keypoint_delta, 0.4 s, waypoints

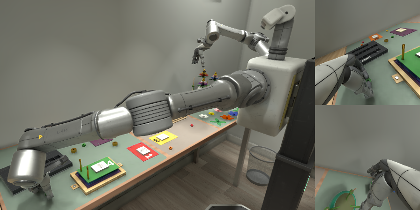R 289 252 1464, 0 100 0, -31 0 95, 104, tips 9 -10 133, 25 112 135, 7 113 135, -11 113 131. L -348 556 568, 17 97 18, 73 0 -69, 2, tips 17 -37 123, 19 -64 124, 7 -47 77, -11 -44 69. Base. Camera 569, 2 36 93, 100 -5 0

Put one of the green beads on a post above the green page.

R501500500499500500499500500 L528456515499501495509500493t500495499i500504499m500499496r500499496 B500500500
